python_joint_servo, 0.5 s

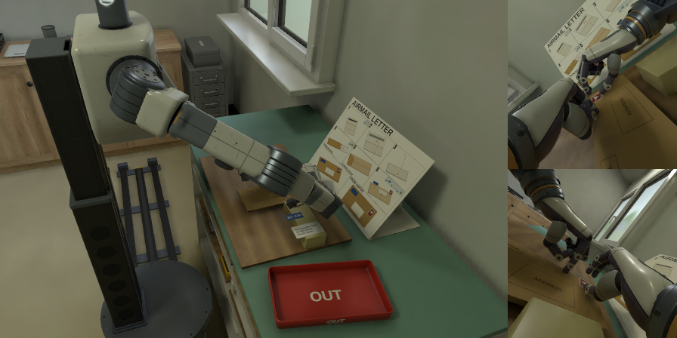R joints 62 30 -115 53 19 63 43, 537 -80 51, 3 70 -71, 4 71 70, 19, tips 15 30 124, 24 64 126, 7 64 126, -10 40 66, -21 39 59. L joints 24 9 -75 93 -36 -76 82, 486 -60 38, 43 -1 -90, -90 0 -43, 0, tips 21 -44 80, 18 -42 122, 7 -44 74, -10 -40 66, -23 -38 59. Torso joints 792. Base. Camera 57 -1005 854, 27 76 -60, 95 -32 2
right.servo_j([1.084, 0.523, -2.006, 0.926, 0.325, 1.095, 0.758])
right.gripper.move(0.019)
right.move_thumb(0.015, 0.030, 0.124)
right.move_index(0.024, 0.064, 0.126)
right.move_middle(0.007, 0.064, 0.126)
right.move_ring(-0.010, 0.040, 0.066)
right.move_little(-0.021, 0.039, 0.059)
left.servo_j([0.419, 0.162, -1.310, 1.619, -0.623, -1.321, 1.437])
left.gripper.move(0.000)
left.move_thumb(0.021, -0.044, 0.080)
left.move_index(0.018, -0.042, 0.122)
left.move_middle(0.007, -0.044, 0.074)
left.move_ring(-0.010, -0.040, 0.066)
left.move_little(-0.023, -0.038, 0.059)
torso.move(0.792)
base.move(0.000, 0.000, 0.000)

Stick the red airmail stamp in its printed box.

right.servo_j([1.095, 0.543, -2.007, 0.951, 0.318, 1.087, 0.764])
right.gripper.move(0.038)
right.move_thumb(0.014, 0.011, 0.126)
right.move_little(-0.020, 0.039, 0.059)
left.servo_j([0.419, 0.162, -1.310, 1.609, -0.617, -1.316, 1.437])
left.move_index(0.018, -0.039, 0.120)
